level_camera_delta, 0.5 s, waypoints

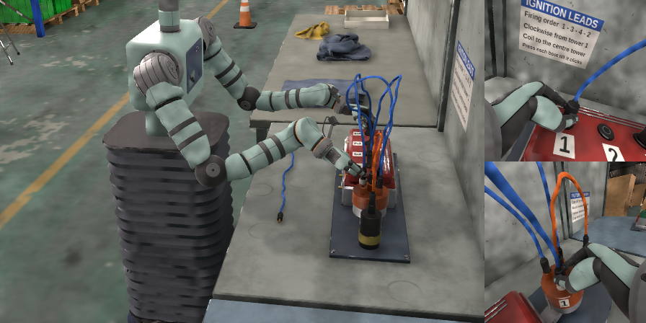R 309 769 1444, 77 63 13, 17 0 -99, 2, tips 15 29 104, 14 50 105, 6 38 52. L 396 779 1791, 23 47 -85, -97 0 -26, 6, tips 17 -27 104, 13 -54 105, 5 -38 53. Base. Camera 1729, -2 45 89, 100 4 0

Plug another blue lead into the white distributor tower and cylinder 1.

R500497500500500500498t503533481i506467480m500500500 L500498500500500500494t501466481i508535480m500500500 B500500500
